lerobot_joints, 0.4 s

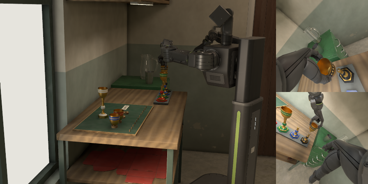R joints 143 88 -123 123 -91 70 -159, 441 -340 1029, 0 0 -100, 97 26 0, 81, tips 13 -10 103, 18 89 104, 3 90 105, -11 90 102, -24 88 86. L joints 90 -11 -80 45 70 -62 21, 625 -172 966, 0 0 -100, -80 60 0, 48, tips 13 -8 104, 20 -68 105, 5 -69 105, -8 -35 50, -18 -34 45. Torso joints 647. Base. Camera -925 1950 1394, 63 -74 -23, -76 -65 1
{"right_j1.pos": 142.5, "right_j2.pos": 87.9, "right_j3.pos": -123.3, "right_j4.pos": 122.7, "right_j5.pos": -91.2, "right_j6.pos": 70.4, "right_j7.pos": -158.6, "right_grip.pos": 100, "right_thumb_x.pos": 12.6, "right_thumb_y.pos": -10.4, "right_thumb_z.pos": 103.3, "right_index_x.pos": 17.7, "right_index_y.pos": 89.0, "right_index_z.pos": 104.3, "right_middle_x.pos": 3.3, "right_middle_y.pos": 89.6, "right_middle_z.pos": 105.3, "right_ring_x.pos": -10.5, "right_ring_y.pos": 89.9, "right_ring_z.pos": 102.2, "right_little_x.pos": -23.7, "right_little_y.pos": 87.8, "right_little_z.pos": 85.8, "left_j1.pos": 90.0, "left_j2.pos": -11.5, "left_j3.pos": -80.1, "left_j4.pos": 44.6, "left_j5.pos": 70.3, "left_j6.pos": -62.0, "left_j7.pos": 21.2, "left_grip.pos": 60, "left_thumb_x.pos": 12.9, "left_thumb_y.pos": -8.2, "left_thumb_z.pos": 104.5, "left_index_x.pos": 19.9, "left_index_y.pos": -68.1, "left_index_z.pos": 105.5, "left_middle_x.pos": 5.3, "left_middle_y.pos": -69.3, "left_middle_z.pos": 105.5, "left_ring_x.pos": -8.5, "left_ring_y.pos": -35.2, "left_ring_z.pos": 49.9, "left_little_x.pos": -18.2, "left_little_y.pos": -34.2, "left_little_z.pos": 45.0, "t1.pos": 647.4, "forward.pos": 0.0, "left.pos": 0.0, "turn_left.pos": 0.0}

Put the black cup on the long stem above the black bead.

{"right_j1.pos": 142.7, "right_j2.pos": 87.8, "right_j3.pos": -123.2, "right_j4.pos": 122.6, "right_j5.pos": -90.9, "right_j6.pos": 70.6, "right_j7.pos": -158.6, "right_grip.pos": 100, "right_thumb_x.pos": 12.5, "right_thumb_y.pos": -10.3, "right_thumb_z.pos": 103.3, "right_index_x.pos": 17.8, "right_index_y.pos": 89.0, "right_index_z.pos": 104.3, "right_middle_x.pos": 3.3, "right_middle_y.pos": 89.6, "right_middle_z.pos": 105.3, "right_ring_x.pos": -10.6, "right_ring_y.pos": 89.9, "right_ring_z.pos": 102.2, "right_little_x.pos": -23.7, "right_little_y.pos": 87.8, "right_little_z.pos": 85.8, "left_j1.pos": 90.5, "left_j2.pos": -11.8, "left_j3.pos": -81.0, "left_j4.pos": 44.9, "left_j5.pos": 70.8, "left_j6.pos": -61.8, "left_j7.pos": 22.2, "left_grip.pos": 40, "left_thumb_x.pos": 12.9, "left_thumb_y.pos": -12.2, "left_thumb_z.pos": 104.4, "left_index_x.pos": 19.6, "left_index_y.pos": -65.9, "left_index_z.pos": 105.4, "left_middle_x.pos": 5.3, "left_middle_y.pos": -66.5, "left_middle_z.pos": 105.5, "left_ring_x.pos": -8.5, "left_ring_y.pos": -34.2, "left_ring_z.pos": 51.4, "left_little_x.pos": -17.2, "left_little_y.pos": -33.2, "left_little_z.pos": 47.0, "t1.pos": 645.7, "forward.pos": 0.0, "left.pos": -0.2, "turn_left.pos": 0.0}
